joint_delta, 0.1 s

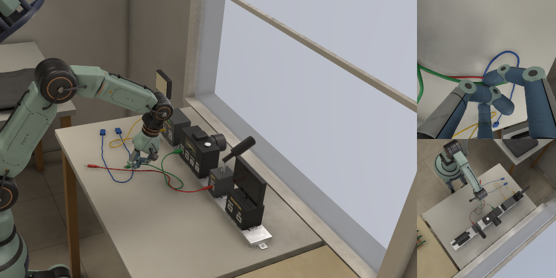R joints -6 12 94 5 74 -146, 431 68 46, -24 9 -97, -83 49 25, 13, tips 0 27 100, 8 1 126, -9 1 126. Torso joints 64. Base. Camera 25 -1316 1071, 37 77 -53, 92 -37 10

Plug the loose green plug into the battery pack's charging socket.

R488481520510454635487t500500500i488500492m512499491 B500500500
